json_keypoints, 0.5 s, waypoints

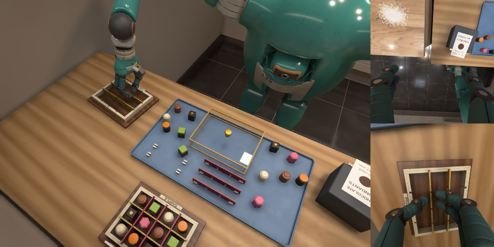R 437 -447 53, 13 -3 -99, 98 -12 13, 13, tips 0 -16 146, 12 14 147, -12 14 147. L 341 440 295, 0 0 -100, 0 -100 0, 126, tips 0 75 145, 12 -74 147, -12 -74 147. Base. Camera 816 25 614, -51 -32 -80, -52 85 -1
{"right": {"points": [422.0, -443.7, 171.8, 420.9, -445.3, 50.6, 453.4, -449.2, 54.9], "thumb": [0.0, -15.9, 145.7], "index": [11.5, 14.2, 146.6], "middle": [-11.5, 14.2, 146.6]}, "left": {"points": [340.7, 439.5, 415.0, 340.8, 366.5, 295.0, 340.6, 512.6, 295.1], "thumb": [0.0, 75.1, 145.4], "index": [11.5, -74.1, 146.5], "middle": [-11.5, -74.1, 146.5]}, "base": [0.0, 0.0, 0.000]}

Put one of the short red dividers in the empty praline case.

{"right": {"points": [454.5, -262.0, 200.0, 453.4, -263.4, 78.9, 486.1, -265.8, 83.1], "thumb": [0.0, -15.9, 145.9], "index": [11.5, 14.3, 146.5], "middle": [-11.5, 14.3, 146.6]}, "left": {"points": [341.0, 439.7, 414.8, 341.0, 366.7, 294.8, 340.9, 512.8, 294.8]}, "base": [-0.1, -0.1, 0.000]}
